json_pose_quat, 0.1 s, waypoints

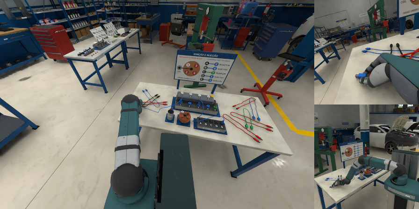R 250 -734 812, 67 -49 -56, -59 -81 0, 1, tips 16 36 125, 16 58 126, 7 44 63. Base. Head -85 45. Camera -53 92 1628, 6 -71 -70, -100 -9 0
{"arm": {"position": [0.250, -0.734, 0.812], "rotation": [0.145, 0.840, -0.272, 0.446], "gripper": 0.001, "thumb": [0.016, 0.036, 0.125], "index": [0.016, 0.058, 0.126], "middle": [0.007, 0.044, 0.063]}, "base": [0.000, 0.000, 0.000], "head": [-1.483, 0.783]}

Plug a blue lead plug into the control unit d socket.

{"arm": {"position": [0.250, -0.734, 0.810], "rotation": [0.143, 0.842, -0.273, 0.444], "gripper": 0.000, "thumb": [0.016, 0.049, 0.121], "index": [0.018, 0.045, 0.122], "middle": [0.007, 0.045, 0.063]}, "head": [-1.485, 0.783]}
